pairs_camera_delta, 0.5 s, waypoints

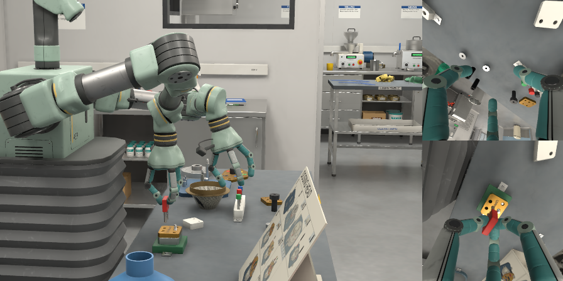R -114 156 1697, 2 98 19, 99 0 -10, 5, tips 0 -16 145, 5 6 142, -5 6 141. L 76 108 1850, 32 94 12, -88 24 42, 80, tips 0 49 146, 41 -24 146, -42 -24 146. Base. Camera 600, 0 -98 -19

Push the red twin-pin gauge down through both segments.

R: position x=-6 y=+5 z=+3 rotation rx=-0.6 ry=-0.5 rz=+1.0 grip=+15 thumb thumb_x=+0 thumb_y=+27 thumb_z=-17 index index_x=-25 index_y=-17 index_z=-23 middle middle_x=+24 middle_y=-17 middle_z=-23 | L: position x=+0 y=+0 z=-1 rotation rx=-0.2 ry=-0.1 rz=+0.2 grip=-1 thumb thumb_x=+0 thumb_y=+0 thumb_z=+0 index index_x=+0 index_y=+0 index_z=+0 middle middle_x=+0 middle_y=+0 middle_z=+0 | base forward=+0 left=+0 turn_left=+0.0
